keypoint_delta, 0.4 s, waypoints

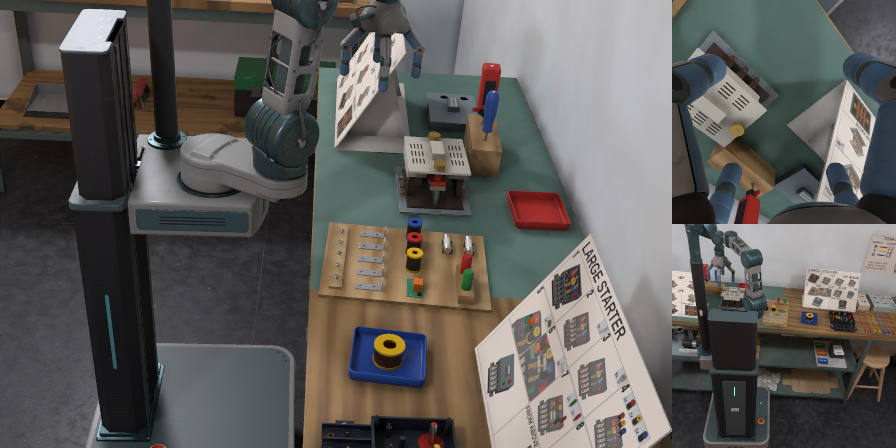R 139 741 1724, 0 100 0, -3 0 100, 134, tips 0 -76 157, 77 0 157, 0 77 157, -77 0 157. Base. Camera 1017, 3 55 83, 100 -6 0

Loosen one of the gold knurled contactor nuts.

R500500500499500537501500463t500520500i481500500m500481500r519500500 B500500500
